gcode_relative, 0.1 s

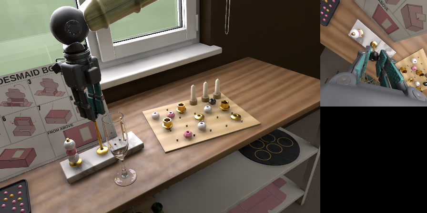R 759 120 941, 0 0 -100, 12 -99 0, 25. Camera 207 423 1286, 59 -62 -51, -75 -65 -8

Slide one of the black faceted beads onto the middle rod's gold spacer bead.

G91 G1 X0.2 Y0.2 Z-1.0 A0.0 B0.0 C0.0 S14.0
